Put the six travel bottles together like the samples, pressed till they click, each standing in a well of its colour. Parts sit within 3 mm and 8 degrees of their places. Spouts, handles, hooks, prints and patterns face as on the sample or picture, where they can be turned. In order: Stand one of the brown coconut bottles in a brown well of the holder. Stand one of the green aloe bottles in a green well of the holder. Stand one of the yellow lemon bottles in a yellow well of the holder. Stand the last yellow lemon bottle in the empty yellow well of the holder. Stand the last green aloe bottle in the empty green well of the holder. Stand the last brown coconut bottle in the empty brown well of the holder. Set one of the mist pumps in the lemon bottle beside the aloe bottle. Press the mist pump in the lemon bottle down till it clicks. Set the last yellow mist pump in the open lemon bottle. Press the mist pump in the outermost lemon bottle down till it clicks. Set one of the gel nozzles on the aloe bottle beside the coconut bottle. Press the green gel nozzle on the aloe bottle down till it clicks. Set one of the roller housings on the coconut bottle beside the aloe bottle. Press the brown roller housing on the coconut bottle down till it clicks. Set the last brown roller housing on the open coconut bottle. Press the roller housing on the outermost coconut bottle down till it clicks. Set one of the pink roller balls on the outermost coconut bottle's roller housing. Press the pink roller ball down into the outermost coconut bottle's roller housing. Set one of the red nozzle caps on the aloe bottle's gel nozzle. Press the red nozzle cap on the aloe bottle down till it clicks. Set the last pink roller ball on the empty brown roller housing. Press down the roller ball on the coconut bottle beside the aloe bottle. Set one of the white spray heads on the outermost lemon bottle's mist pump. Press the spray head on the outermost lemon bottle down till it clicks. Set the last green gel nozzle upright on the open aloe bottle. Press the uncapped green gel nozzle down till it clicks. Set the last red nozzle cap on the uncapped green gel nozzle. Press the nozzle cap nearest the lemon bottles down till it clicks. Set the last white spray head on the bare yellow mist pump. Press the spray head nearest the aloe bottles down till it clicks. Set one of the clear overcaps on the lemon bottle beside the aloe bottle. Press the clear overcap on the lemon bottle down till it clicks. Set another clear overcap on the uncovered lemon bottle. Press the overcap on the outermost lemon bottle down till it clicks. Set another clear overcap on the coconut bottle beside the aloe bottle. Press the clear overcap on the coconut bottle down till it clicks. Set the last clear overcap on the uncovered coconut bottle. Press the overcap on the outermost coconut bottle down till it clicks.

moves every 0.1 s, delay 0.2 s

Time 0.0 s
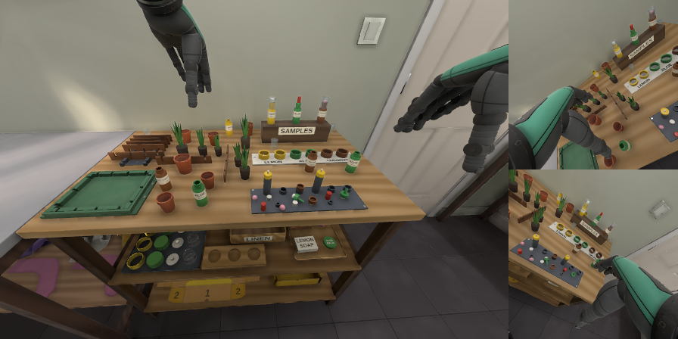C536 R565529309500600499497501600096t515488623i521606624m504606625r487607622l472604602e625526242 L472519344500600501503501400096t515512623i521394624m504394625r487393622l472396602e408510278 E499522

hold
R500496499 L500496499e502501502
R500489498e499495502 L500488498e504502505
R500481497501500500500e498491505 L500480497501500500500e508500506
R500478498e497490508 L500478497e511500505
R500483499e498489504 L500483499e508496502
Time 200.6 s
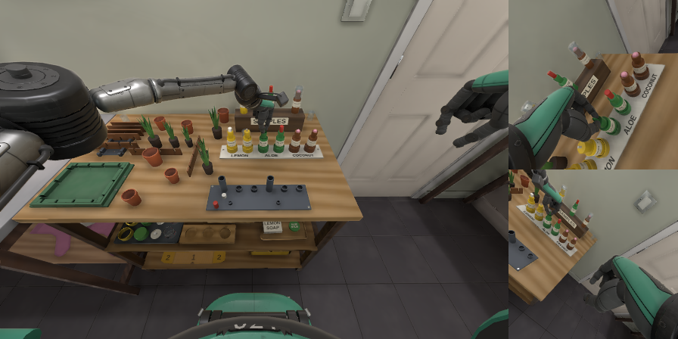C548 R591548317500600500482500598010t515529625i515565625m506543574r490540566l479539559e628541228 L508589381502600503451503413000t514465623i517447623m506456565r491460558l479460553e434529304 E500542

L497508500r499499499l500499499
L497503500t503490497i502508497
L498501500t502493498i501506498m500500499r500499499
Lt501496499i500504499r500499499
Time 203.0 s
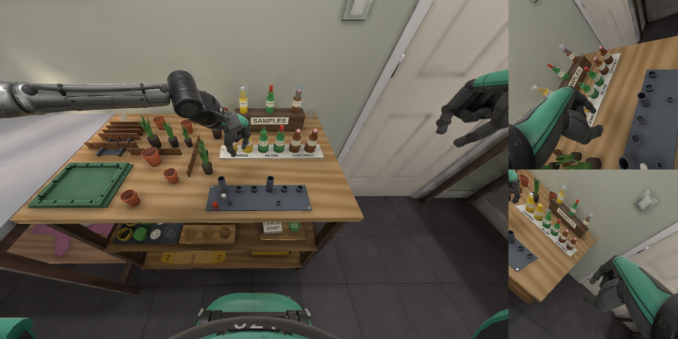C548 R591548317500600499482501598010t515529625i515565625m506543574r490540566l479539559e628541226 L485584341500600501434501424014t515474624i515432626m507457572r490459565l478460558e395522283 E500542

L475518456499507501500
L477522460499507501500l500501501
L480525466499507500500
L486525475499507500500r500500501
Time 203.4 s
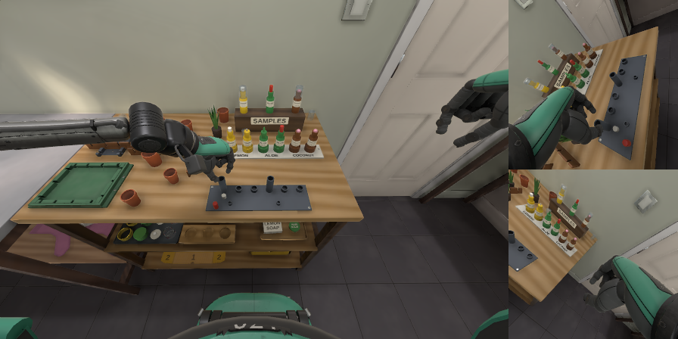C548 R591548317500600499482501598010t515529625i515565625m506543574r490540566l479539559e628541226 L475591323500600501428501431014t515474624i515432626m506457574r490459565l479461559e383527269 E500542

L492523485499507500500
L496516494499505500500
L498508499
L500502500
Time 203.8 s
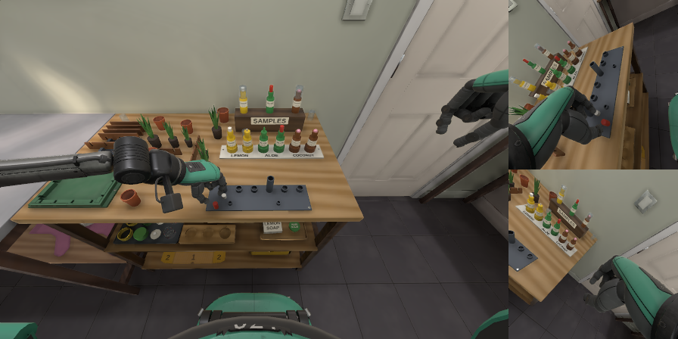C548 R591548317500600499482501598010t515529625i515565625m506543574r490540566l479539559e628541226 L471600315500600500422501438014t515474624i515432626m506457574r490459566l478461560e379531263 E500542

hold
hold
L501505499e502499503
L501510499e502499504
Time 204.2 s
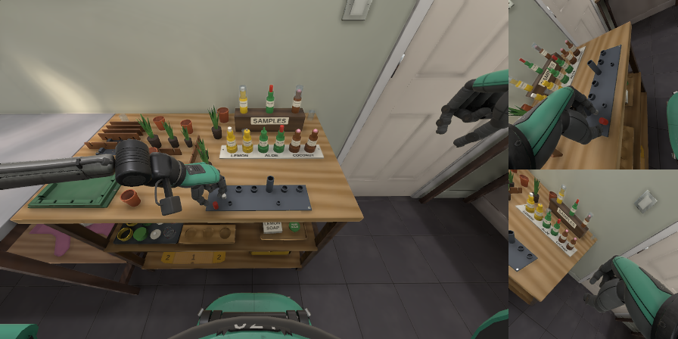C548 R591548317500600499482501598010t515529625i515565625m506543574r490540566l479539559e628541226 L471601315500600500421500438014t515474624i515432626m506457574r490459566l478461560e379531263 E500542

L501513500501501500500
L500514500
L500512500500500500500
L500508500
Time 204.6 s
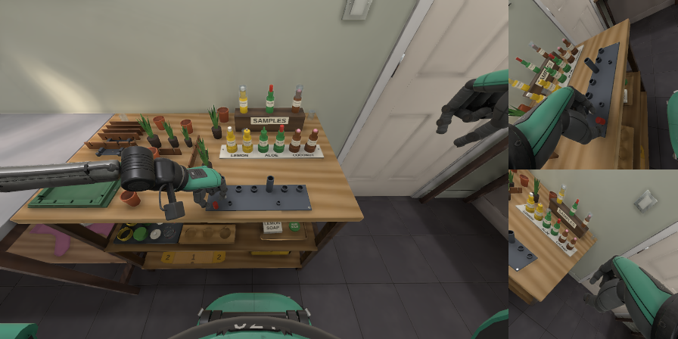C548 R591548316500600499482501598010t515529625i515565625m506543574r490540566l479539559e628541226 L471607315500600501421501439014t515474624i515432626m506457574r490459566l478461560e380532264 E500542

hold
hold
hold
Lt500495500i500506500
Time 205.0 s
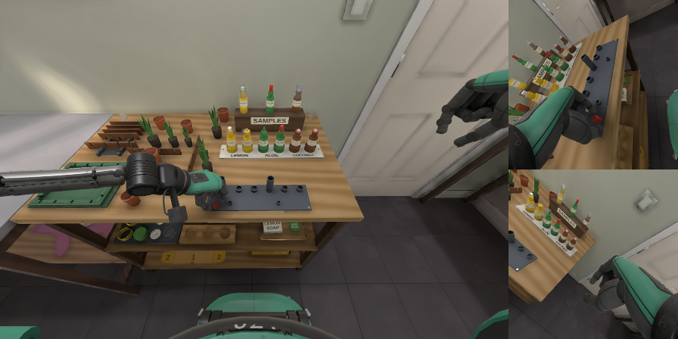C548 R591548316500600499482501598010t515529625i515565625m506543574r490540566l479539559e628541226 L471608315500600500421500439014t515474624i515432626m506457574r490459566l478461560e380533265 E500542

hold
Lt500495500i501507500
Lt500495500i501507500
Lt500495500i501506500
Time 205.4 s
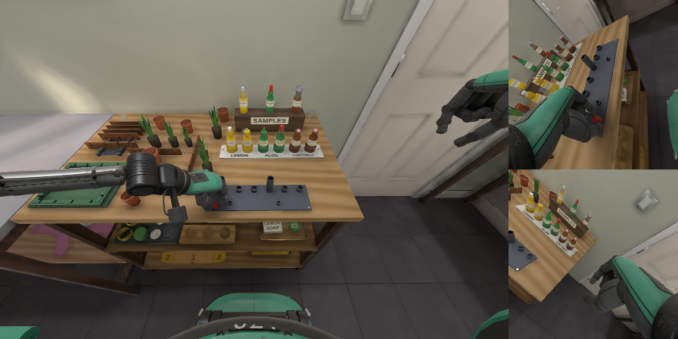C548 R591548316500600499482501598010t515529625i515565625m506543574r490540566l479539559e628541226 L471608315500600500421500439006t515468625i516439626m506457574r490459566l478461560e380533265 E500542

Lt500495500
Lt500496499i500505498r500500499l500500499
Lt501495498i501507497m501500497r500500497l501500497
L500493501500499500500
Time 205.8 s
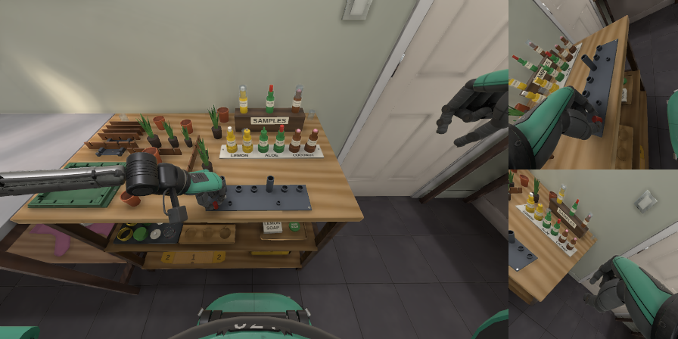C548 R591548317500600499482501598010t515529625i515565625m506543574r490540566l479539559e628541226 L471608315500600501421500439003t515467625i516442626m506457574r490459566l478461559e380533265 E500542

L501479503500498500500t501491497i501508498m500500497r500500497l501499497
L505467509500496500500t501491498m500500497r500500497
L511460519500494500500
L516461528500494500500m500500497r500499497l500499498e515481522
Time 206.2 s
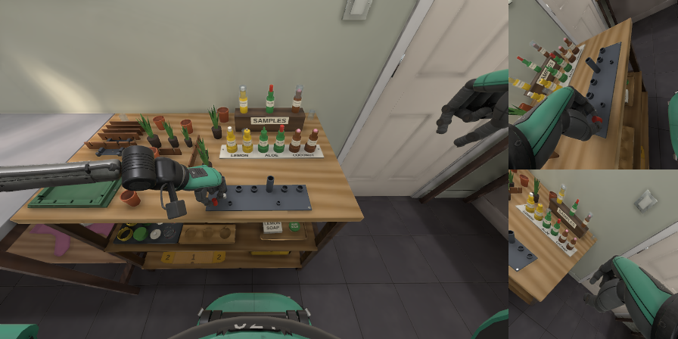C548 R591548317500600499482501598010t515529625i515565625m506543574r490540566l479539559e628541226 L472600317500600501423501436002t515466624i516442626m506457570r490459562l479460556e380530265 E500542

L520466535499494500500
L523471539500494500500
L524475541500494500500
L524479542500494500500
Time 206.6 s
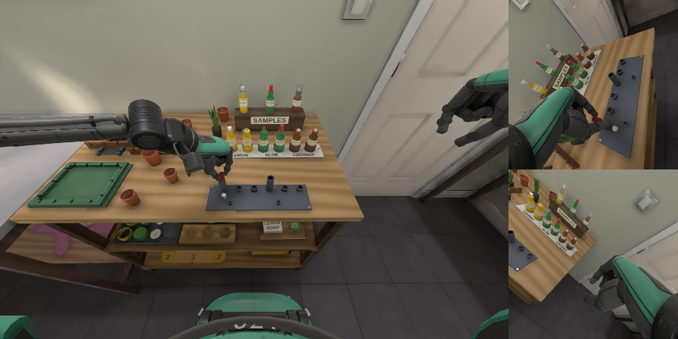C548 R591547316500600499482501598010t515529625i515565625m506543574r490540566l479539559e628541226 L481584333500600500430500429002t515466625i516442626m506456567r490459559l479459554e388523275 E500542

L525482543501494500500e533489528
L526485544501494500500e536491527
L527487545501493500500e539495526
L526491545501493500500e541497524
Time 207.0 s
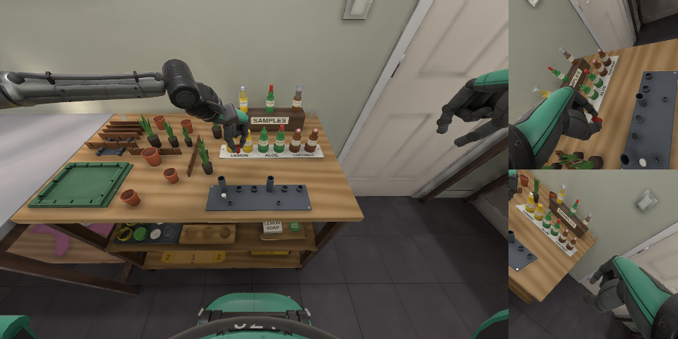C548 R591548317500600500482500598010t515529625i515565625m506543574r490540566l479539559e628541226 L491577349500600500436500423002t515466625i516442626m506456567r490459559l479459554e403519288 E500542

L526493546501494500500
L525498544501494500500
L523502541501494500500
L518507533501494500500
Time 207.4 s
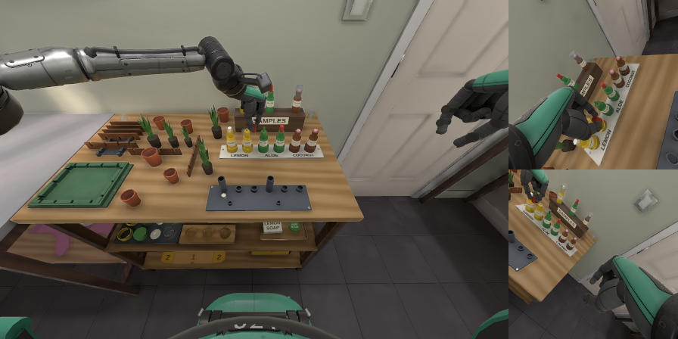C548 R591548317500600499482501598010t515529625i515565625m506543574r490540566l479539559e628541226 L502574369500600499443499418002t515466625i516442626m506456567r490459559l479459554e421519298 E500542

L511512522501493500500
L505511512502495500500
L501506505
L499501502501499500500
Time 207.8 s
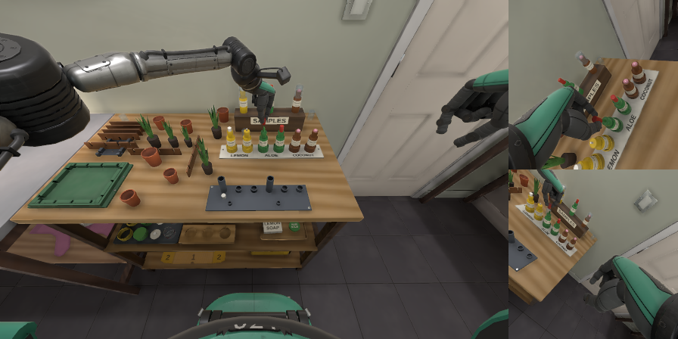C548 R591548316500600499482501598010t515529625i515565625m506543574r490540566l479539559e628541226 L508578379500600499450499413002t515466625i516442626m506456567r490459559l479459554e433523301 E500542

hold
hold
L500503500500500499500
L500506501499500497500
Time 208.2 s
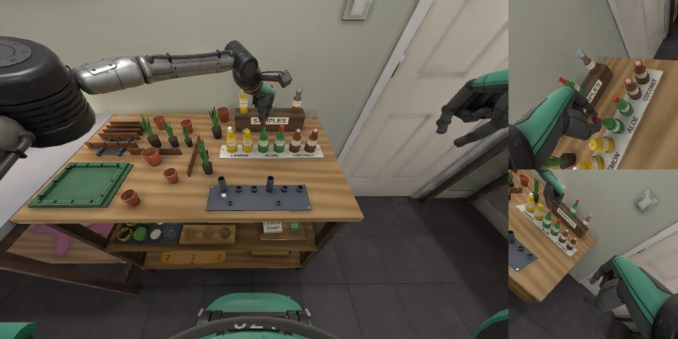C548 R591548317500600499482501598010t515529625i515565625m506543574r490540566l479539559e628541226 L508578379500600500451500413002t515466625i516442626m506456567r490459559l479459554e433523301 E500542

L500510501
L500512500e500504500
L500512500e501501500
L500510500
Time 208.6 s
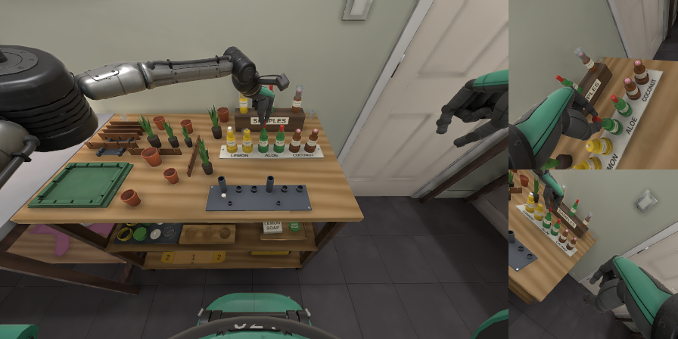C548 R591548317500600499482501598010t515529625i515565625m506543574r490540566l479539559e628541226 L508583380503600499451501413002t515466625i516442626m506456567r490459559l479459554e433525302 E500542

L500507500
L500504500
L500502500
L500501499
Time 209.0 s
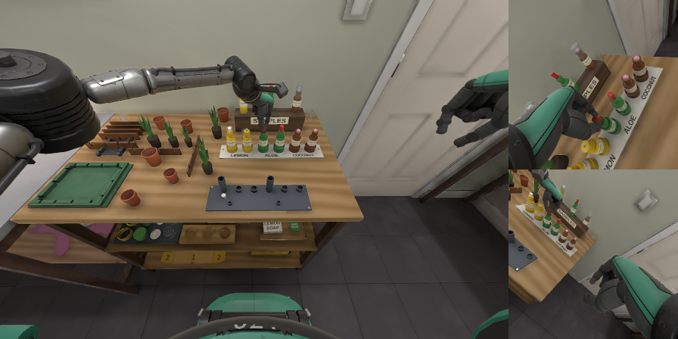C548 R591548316500600499482501598010t515529625i515565625m506543574r490540566l479539559e628541226 L508585380503600499451501413002t515466625i516442626m506456567r490459559l479459554e433526302 E500542

hold
hold
Lt500494498i501506498
L500499500t500498500i500502500
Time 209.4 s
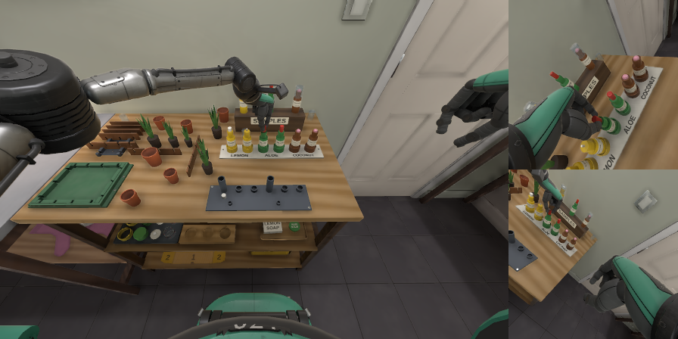C548 R591548317500600499482501598010t515529625i515565625m506543574r490540566l479539559e628541226 L508586380503600499451501413002t515466625i516442626m506456567r490459559l479459554e433526302 E500542

Lt500501500i500499500
L500498500t500501500i500499500
L500494500t500502500i500498500
L500489500t500502500i499498500
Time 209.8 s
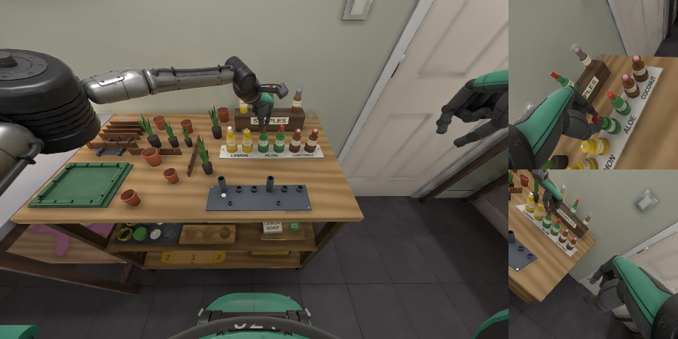C548 R591548317500600499482501598010t515529625i515565625m506543574r490540566l479539559e628541226 L508585380503600499451500413004t515468625i516441626m506457567r490459559l479459554e433526302 E500542

L500487500t500505500i499494500m500500501r500500501l500500501
L500488500t500503499i499495499m500501503r500500502l500501502
L501491503500500501500i500496499m500501504l500501504
L503495507r500500502l500501504
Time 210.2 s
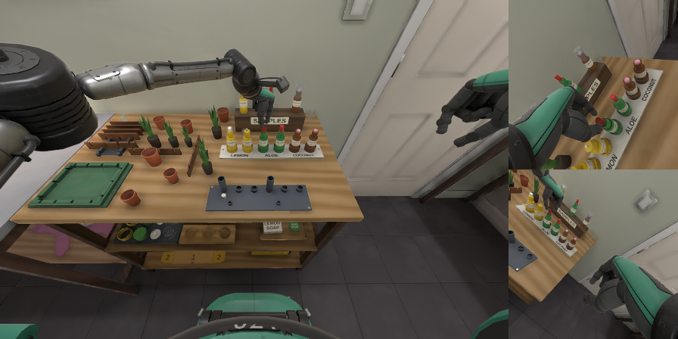C548 R591548317500600499482501598010t515529625i515565625m506543574r490540566l479539559e628541226 L508581380503600499451501413010t515472625i515436626m506457569r490459561l479460555e433524302 E500542

L504499509501500502500t500499500m500500502r500500502
L504503509m500500502
L502506506r499500502l501500501
L500507502i500501500m500499502
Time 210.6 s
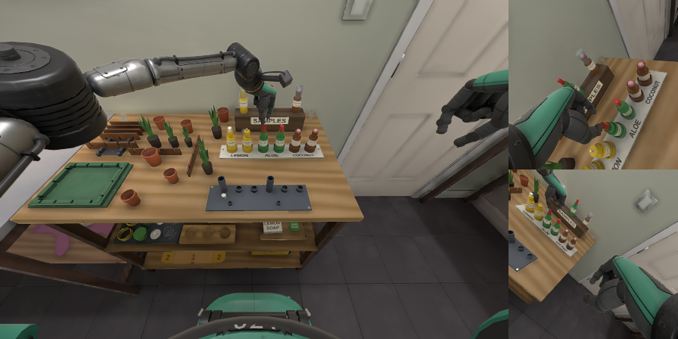C548 R591548317500600499482501598010t515529625i515565625m506543574r490540566l479539559e628541226 L509580383500600500451500413010t515471624i515435625m507457572r490459563l478461559e438525302 E500542

L500508500r500500502
L500509499
L500513499r500501501
L500517500r500501501
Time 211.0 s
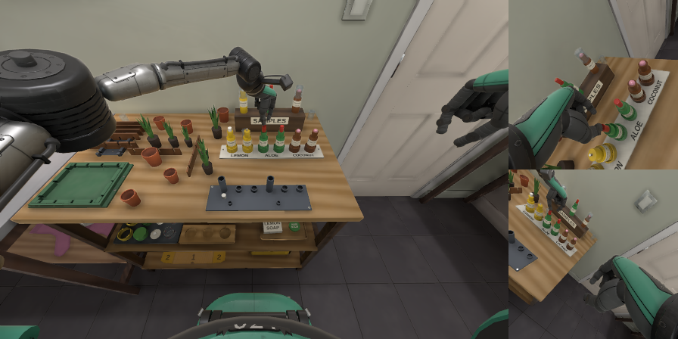C548 R591548317500600500482500598010t515529625i515565625m506543574r490540566l479539559e628541227 L510582384500600500451501413010t515470624i515435625m507457574r490459565l479461559e438526303 E500542

L500520501t501502501
L499523501
L499523502
L499522502t502503502
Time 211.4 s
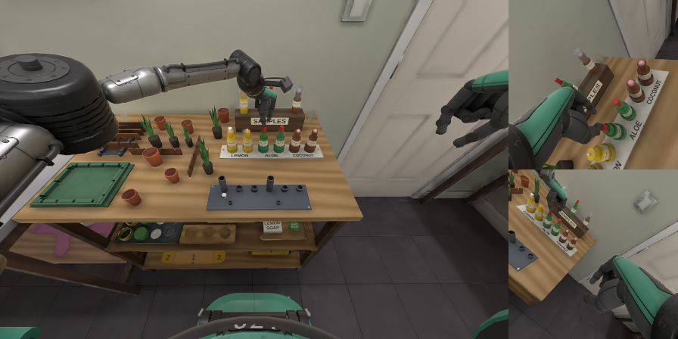C548 R591548317500600500482500598010t515529625i515565625m506543574r490540566l479539559e628541228 L510582385501600501451501413008t514469623i515435625m507457574r490460566l479461559e439527304 E500542

L500516502t502504502
L500509502
L500502502t503505502e498495499
L499497502t503505502
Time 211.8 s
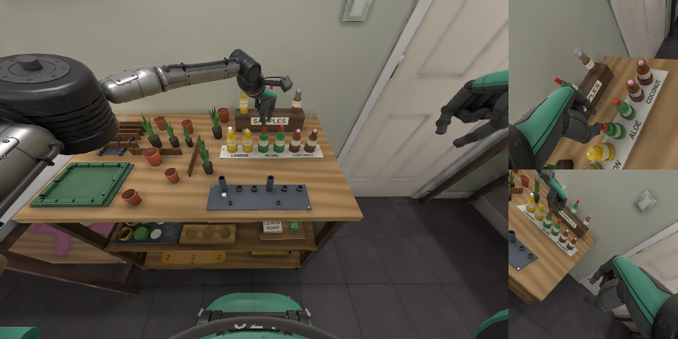C548 R591548317500600500482500598010t515529625i515565625m506543574r490540566l479539559e628541227 L510582384500600500451500413008t514469624i515435625m507457574r490460566l479461559e439527303 E500542

L500496500
hold
Lt499498499
L499499500t498497499
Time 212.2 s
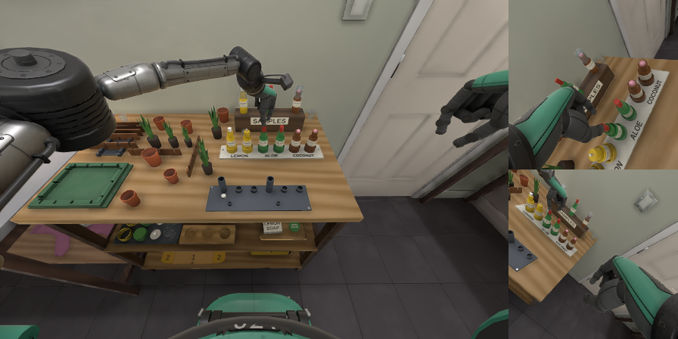C548 R591548317500600499482501598010t515529625i515565625m506543574r490540566l479539559e628541226 L510581384500600500451500413013t517474626i515435625m507457574r490460566l479461559e438526302 E500542

hold
hold
hold
hold
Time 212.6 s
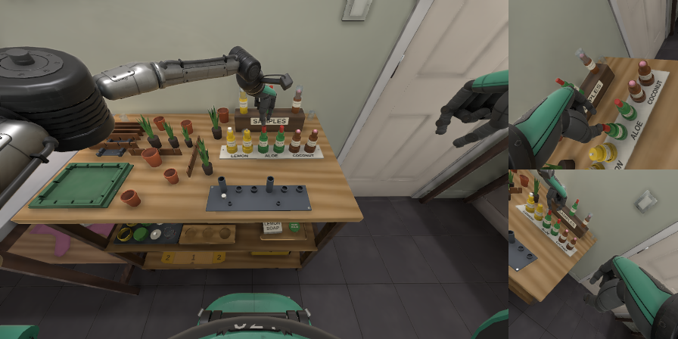C548 R591548317500600499482501598010t515529625i515565625m506543574r490540566l479539559e628541226 L509581384500600500451500413011t515472625i515435625m507457574r490460566l479461559e438526302 E500542

hold
hold
hold
L500492499500493500500
